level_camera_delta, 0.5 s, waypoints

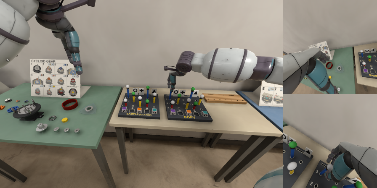R 216 404 680, -1 100 0, 7 0 100, 29, tips 21 33 153, 34 82 155, 9 83 155. L -249 143 419, 0 100 0, 50 0 -86, 119, tips 22 14 152, 30 -130 154, 6 -130 154. Base. Camera 1351, 0 56 83, 100 0 0

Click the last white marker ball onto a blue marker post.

R499448470500500500518t500490500i500511500m500510500 L500500500 B500500500
